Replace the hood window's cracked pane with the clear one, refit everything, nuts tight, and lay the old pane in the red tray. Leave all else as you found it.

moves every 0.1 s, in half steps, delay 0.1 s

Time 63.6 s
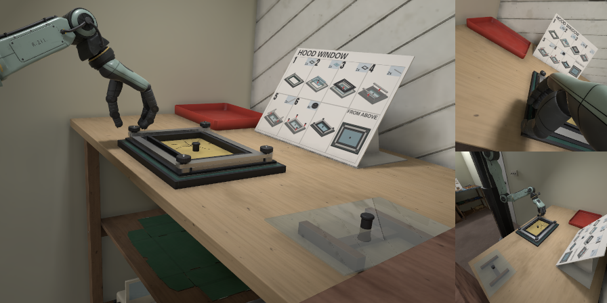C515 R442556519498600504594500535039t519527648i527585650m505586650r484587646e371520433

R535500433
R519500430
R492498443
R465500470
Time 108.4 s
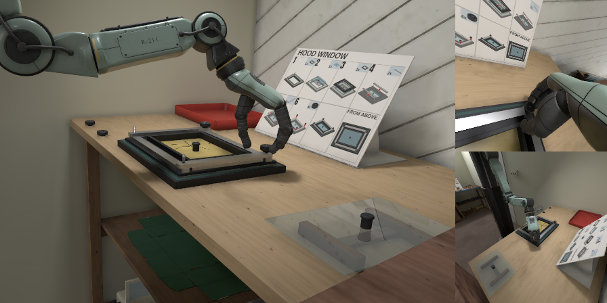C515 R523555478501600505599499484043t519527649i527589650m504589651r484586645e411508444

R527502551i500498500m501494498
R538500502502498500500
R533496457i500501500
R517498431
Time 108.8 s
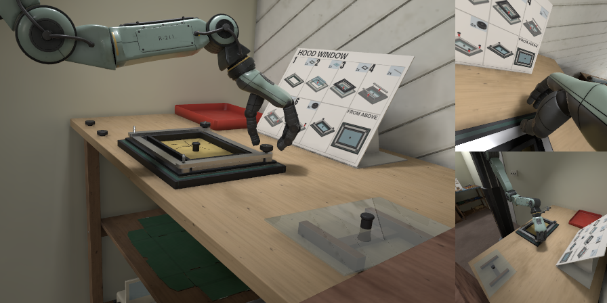C515 R530555483501600505599500485039t519527649i527585650m505585649r484586645e419503448

R498500423
R483498432
R466500456t497506499
R454502493
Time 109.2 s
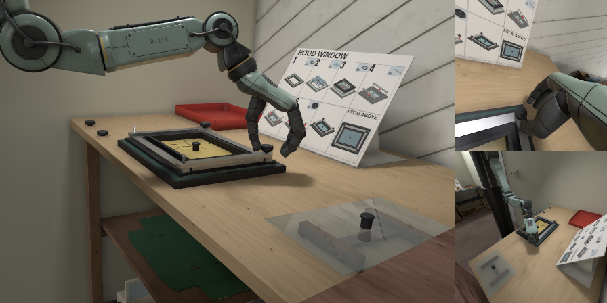C515 R526555469501600506599500485040t519526649i527586650m505585649r484586645e413508441

R468502537
R493500572t500499500
R507500587t500499500
R512502582i500495499
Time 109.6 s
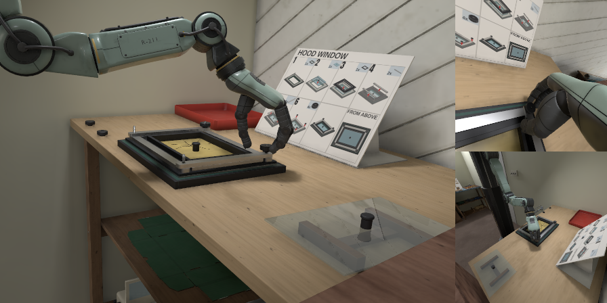C515 R524555481501600505599499485043t519527649i527587650m505590650r484586645e413507446

R526502545i500499500
R538500500m500499500
R532498459
R517500433
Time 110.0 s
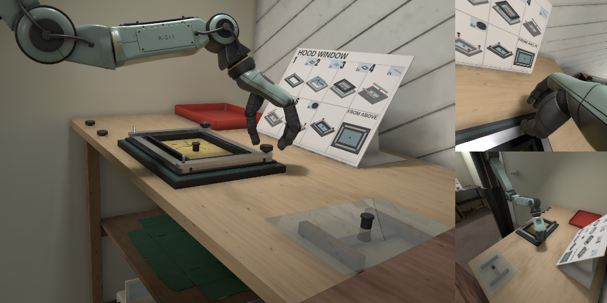C515 R529555485501600505599500485040t519526649i527586650m505585649r484586645e419503449

R498500425
R484498436
R482500480494500499500t498506499
R483504530490500503500
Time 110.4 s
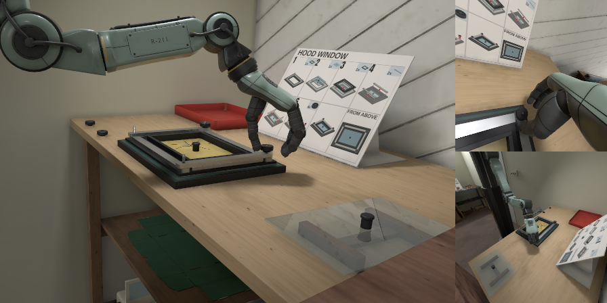C515 R528555471501600504599500485041t519526649i527586650m505586650r484586645e415507442

R490502537490500501500t500501500
hold
hold
R498500500
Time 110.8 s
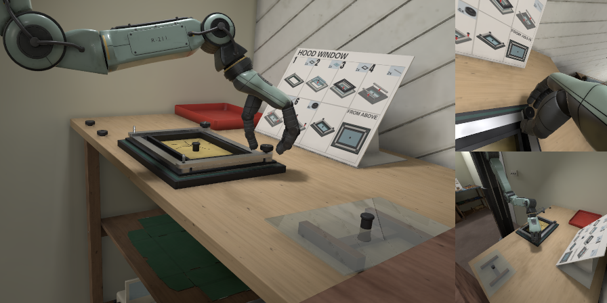C515 R526556476501600499599499485040t519527648i527586650m505586650r484586645e415506445

Rt500501500i500498500m500499500r500499500
Rt500504500i500495500m500496500r500495500
Rt500504500m500496500
Rt500504500i500495500m500496500r500495500
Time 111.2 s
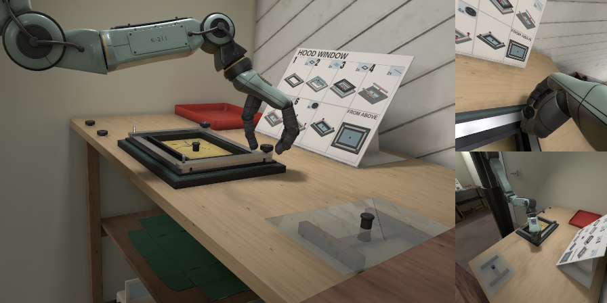C515 R526556476501600500599499485035t520529648i527582650m505583650r484583645e415506445

Rt500504500i500495500m500496500r500495500
Ri500495500m500496500
Rt500504500i500495500m500496500r500495500
Rt500504500i500495500m500496500r500495500
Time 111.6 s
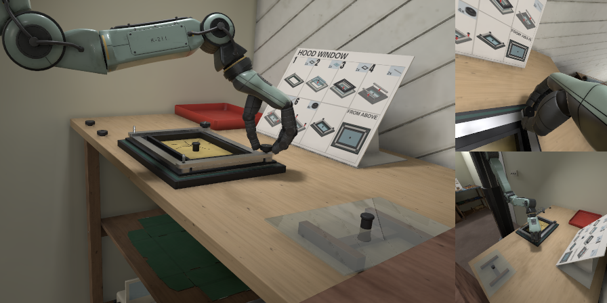C515 R526556476501600500599499485026t520533649i527577650m505578650r484578645e415506445

Rt500499500i499500500m500496500
Ri500501499m500496500r500495500
Rm500495500r500495500
R500500500t500505499i500495499m500500499
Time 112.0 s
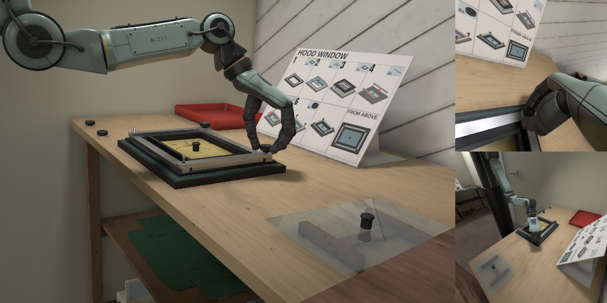C515 R526556476501600500599499485024t519532649i527577650m505574650r484572645e415506445

Rt500507499
Rt500506499
R500500500500496500500m500499500
R500500500500476502500t501506499i500495499m500498500
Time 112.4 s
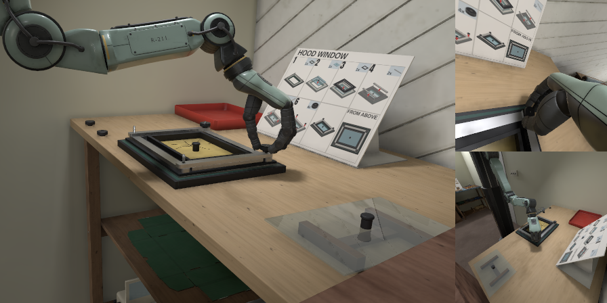C515 R526556476501600500599499486022t519534649i527575650m505575649r484569645e415506445

R500500500500452502500
R498500498502442500500t501507499i500494499
R498498498502442500500t502508498m500498499
R500498498500442500500t502509498i499493498
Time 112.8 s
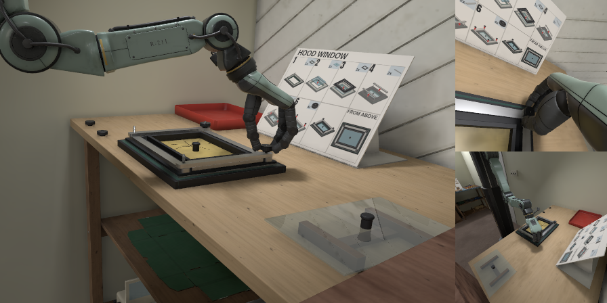C515 R526556476500600500598500521021t519535649i528575650m505575650r484569645e415507442

R500500500500442500500
R500498498502440500500t501508498
R500498498502440500500i500493498
R500492498502450500500
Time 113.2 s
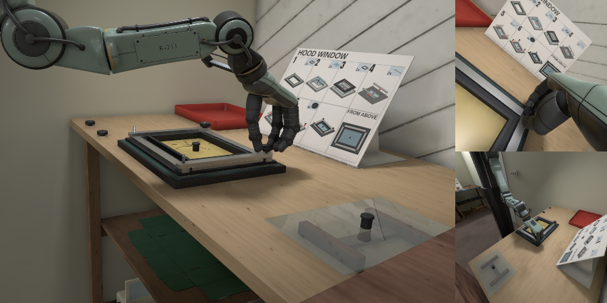C515 R526555476501600499578500562021t520535648i527575650m505574649r484569645e420505437

R500478498502472502500
R498464504
R493454513500500500500
R481460528500504500500
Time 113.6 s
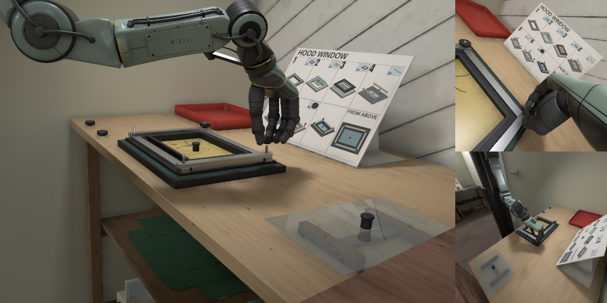C515 R526550476500600500566500575021t519535648i528575650m505574649r484569645e425502436

R464480555
R452496575500504502500
R447500585500506500500
R447500587500506500500
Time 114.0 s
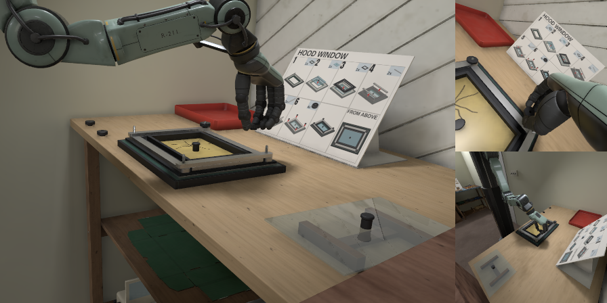C515 R516546492500600500569500572021t519535648i528575650m505574649r484569645e418505442

R445500587500506500500
R445500587500506500500
R445500587502506502500
R445500587502506500500
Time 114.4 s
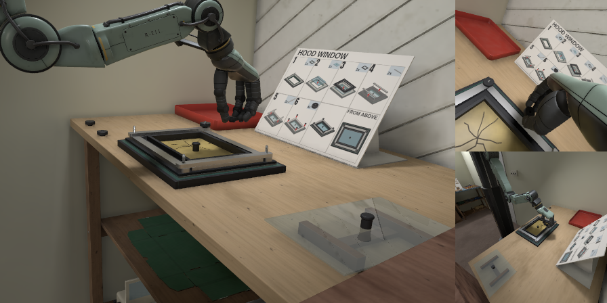C515 R504546511500600500573500569021t519535648i528575650m505574649r484569645e411508449

R445502587500504500500
R445500587500504500500
R445498587500506500500
R445500587502506500500i499492497m500499500
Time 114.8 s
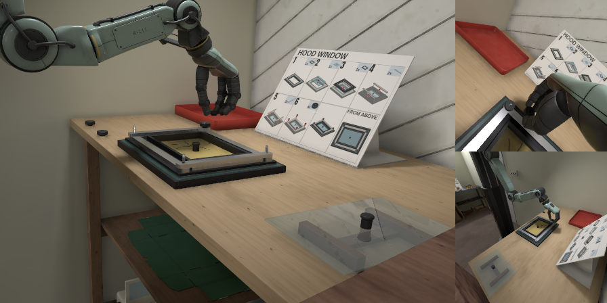C515 R493546529500600500575500566021t519535648i528575650m505574649r484569645e407508455

R445500587502506500500
R445500587500506500500
R445498587500506500500
R445502587502506500500
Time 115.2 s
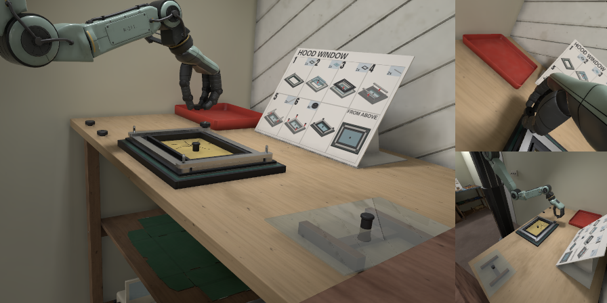C515 R479546551500600500579500562021t519535648i527575650m505574650r484569645e402506466

R447514583502506500500
R452530575500504500500
R464556559500502500500
R476572536
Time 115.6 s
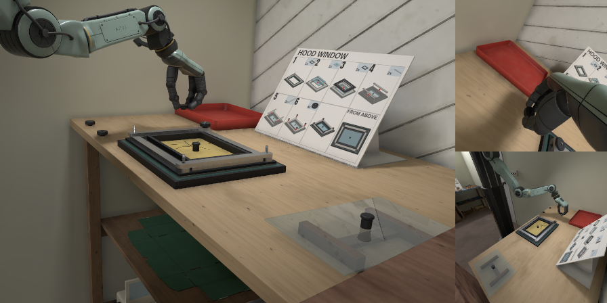C515 R470551566500600500581500559021t519535648i527575650m505574650r484569645e400503473

R488570515
R500554502
R502538498
R500522498
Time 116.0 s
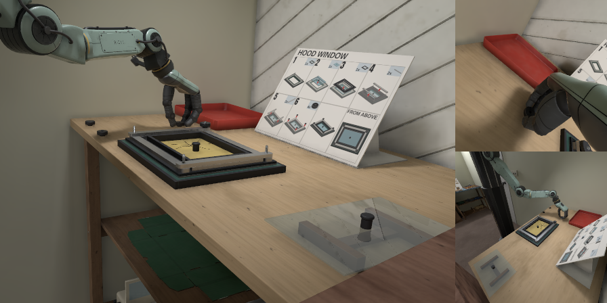C515 R468565569500600500581501559021t519535648i527575650m505574650r484569645e399501476

hold
hold
hold
R500502500500502500500t502507498i500494498
Rt501503499i500497499m501500500
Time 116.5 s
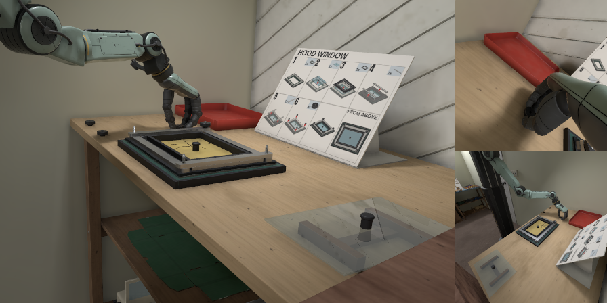C515 R468567569500600500581500559021t519534648i527575650m505574650r484569645e399501476

Rt500499500i500501500m500501500
Rr500501500
Rt500499500i500501500r500502500
Rt500499500i500501500m500501500
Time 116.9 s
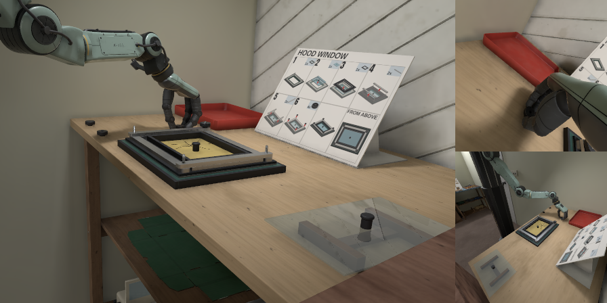C515 R468567569500600500581500558023t519533648i527576650m505575650r484569645e399501476

Rt500497500i500503500m500503500r500503500
Rt500493500i500508500m500508500r500507500
Rt501490500i500511500m500509500r500512500
Rt501491500i500511500r500513500
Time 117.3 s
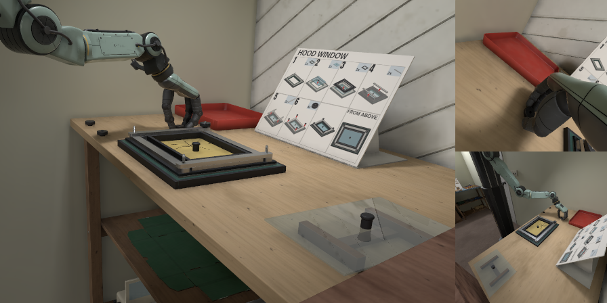C515 R468567569500600500581500558029t519531648i527579649m505579650r484573645e399501476

Rt501494500i500508500
hold
R502500500t500500501i500505500
R502488500t500503501i500498501
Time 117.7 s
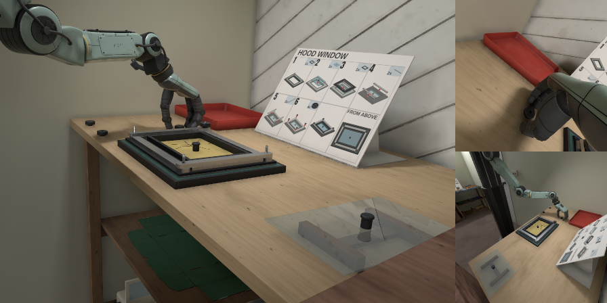C515 R468567569500600500581500558046t520522648i527589649m505585650r484586645e399502476

R500472500t500504500
R503446494
R507424487t500503500i500499500
R521422470500508500500t500501500i500498500
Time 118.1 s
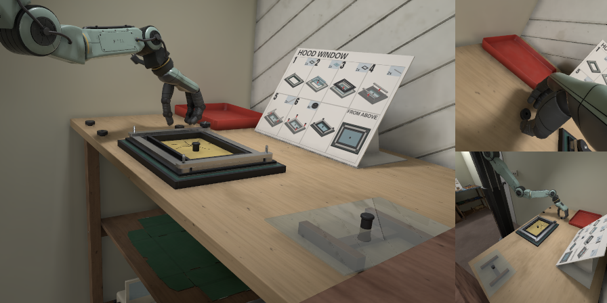C515 R468558568500600500581500558042t520526649i527587650m505585650r484586645e399502475

R535436449498516500500
R545462432498522500500
R552484421500526502500
R557494415500526502500
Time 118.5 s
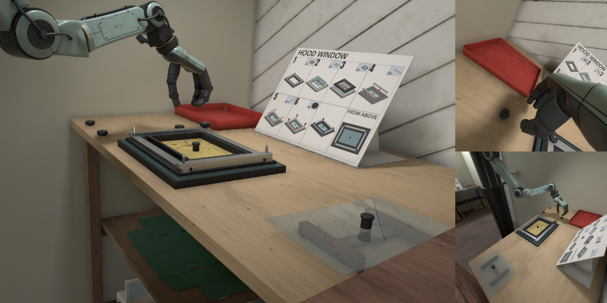C515 R475547559501600500587499549040t520527649i527586650m505585650r484586645e400504471

R555498415498526500500
R548502426498524500500
R536504443498518500500
R522512466498510500500
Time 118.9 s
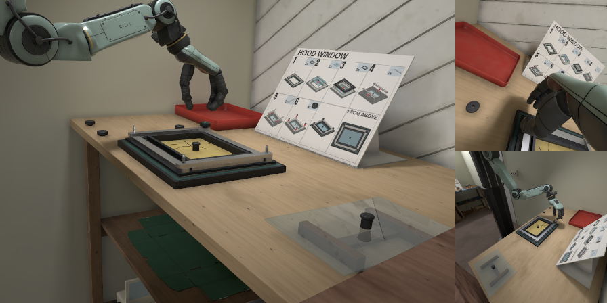C515 R486546541500600501595500532040t520527649i527586650m505585650r484586645e402506465

R509522487
R502518498
hold
R500500500
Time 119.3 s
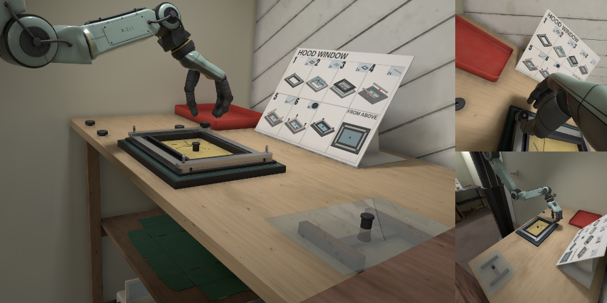C515 R489549536499600500596501528040t520527649i527586650m505585650r484586645e402507463

hold
hold
R500510500
R500524500
R500530500
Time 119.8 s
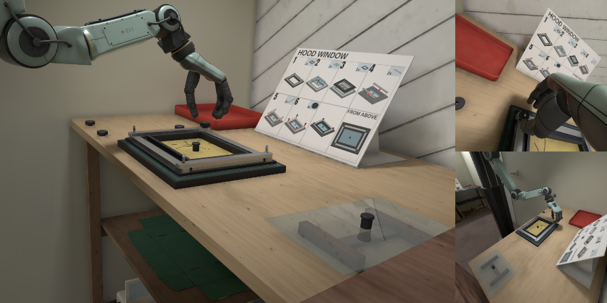C515 R489551536500600500596500528040t520527649i527586650m505585650r484586645e402507463

R500528498
R496518476506500501500
R491506451510500501500
R482500480508500501500
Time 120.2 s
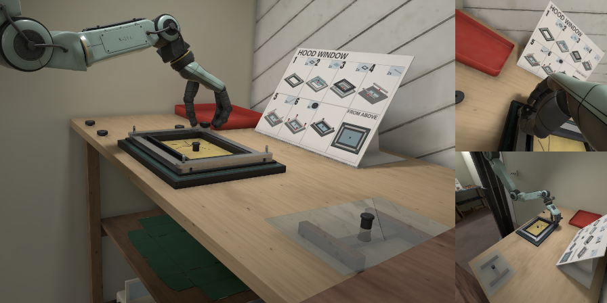C515 R488556531499600503596500528040t520527649i527586650m505585650r484586645e399510457

R472498539504500500500
R470500577
R473502588i501493499
R497502564
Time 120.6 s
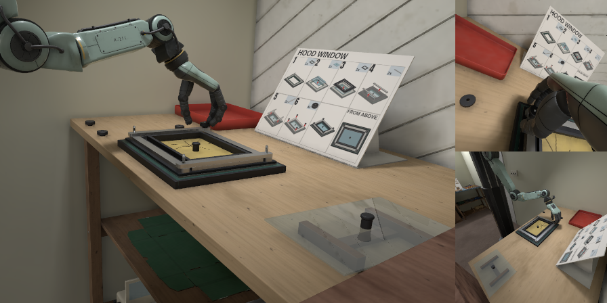C515 R484556543499600505596499527041t520527649i527586650m505588650r483589645e399508463

R528500525i500499500
R546498481i500501500
R547498451
R533500433
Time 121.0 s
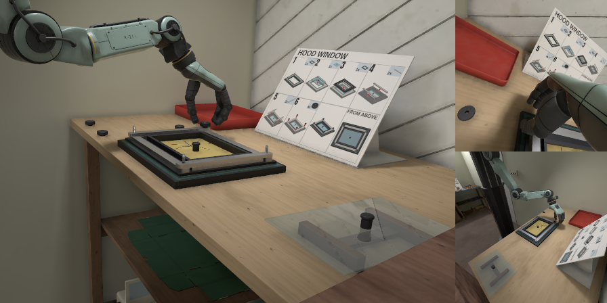C515 R491556541499600505596500528040t520527649i527586650m505586650r484586645e404505464

R518500427
R492500439t494504499
R465500466t496505499
R457502510t499501500
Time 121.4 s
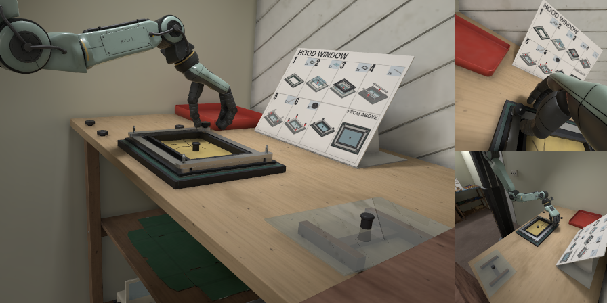C515 R490556529499600506596499528041t519526648i527586650m505586650r484586645e399511456

R462500554
R470500579i500499500
R471502585i500494499
R496502562m501495499
